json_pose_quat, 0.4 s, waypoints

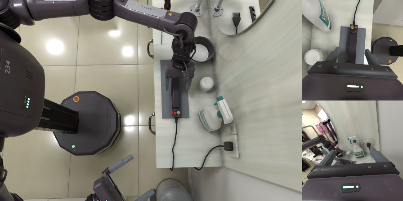R 479 -265 322, 85 52 -7, 49 -83 -26, 110. L 635 66 101, 0 -50 -87, -100 0 0, 80. Camera 511 -171 925, 1 21 -98, 100 -2 0
{"right": {"position": [0.479, -0.265, 0.322], "rotation": [0.270, -0.724, -0.106, -0.626], "gripper": 0.110}, "left": {"position": [0.635, 0.066, 0.101], "rotation": [0.183, 0.683, -0.684, 0.180], "gripper": 0.080}}

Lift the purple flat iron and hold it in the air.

{"right": {"position": [0.479, -0.264, 0.322], "rotation": [0.269, -0.724, -0.107, -0.626], "gripper": 0.053}, "left": {"position": [0.635, 0.085, 0.047], "rotation": [0.183, 0.683, -0.683, 0.181], "gripper": 0.065}}
